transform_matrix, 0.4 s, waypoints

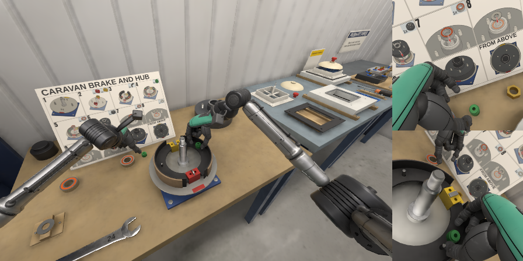R 537 -81 103, -8 6 -99, 59 81 0, 16, tips 16 25 124, 15 70 125, 7 43 74, -10 40 66, -22 39 60. L 591 148 65, 15 -31 -94, -91 -41 -1, 26, tips 15 -18 124, 16 -75 125, 6 -44 74, -10 -40 66, -21 -39 60. Base. Head -8 32. Camera 151 -13 491, 76 -12 -64, -14 -99 2
right matrix: -0.804 0.589 -0.083 0.537 0.586 0.808 0.058 -0.081 0.101 -0.002 -0.995 0.103; gripper: 0.016; thumb: 0.016 0.025 0.124; index: 0.015 0.070 0.125; middle: 0.007 0.043 0.074; ring: -0.010 0.040 0.066; little: -0.022 0.039 0.060
left matrix: 0.386 -0.911 0.149 0.591 -0.855 -0.413 -0.314 0.148 0.347 -0.006 -0.938 0.065; gripper: 0.026; thumb: 0.015 -0.018 0.124; index: 0.016 -0.075 0.125; middle: 0.006 -0.044 0.074; ring: -0.010 -0.040 0.066; little: -0.021 -0.039 0.060
base: 0.000 0.000 0.000
head: -0.145 0.554

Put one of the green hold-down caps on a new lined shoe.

right matrix: -0.804 0.588 -0.083 0.538 0.586 0.809 0.059 -0.081 0.102 -0.001 -0.995 0.103; gripper: 0.010; thumb: 0.015 0.030 0.124; index: 0.015 0.065 0.125; little: -0.021 0.039 0.060
left matrix: 0.386 -0.911 0.149 0.591 -0.855 -0.413 -0.314 0.148 0.347 -0.006 -0.938 0.064; middle: 0.007 -0.044 0.074
